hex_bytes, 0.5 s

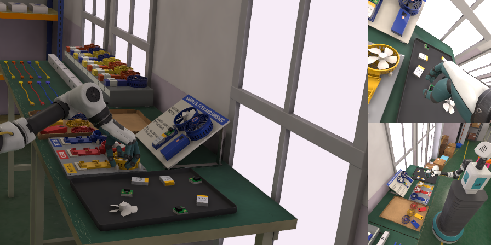R -133 568 1470, 0 100 1, 100 0 9, 26, tips 15 26 124, 23 67 125, 7 68 125, -10 40 66, -21 40 59. Base. Camera 645, 3 28 96, 100 -9 0

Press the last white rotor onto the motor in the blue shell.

38D8978577EC801E7DBAA800800800800800800800800800800800800800800800800800800
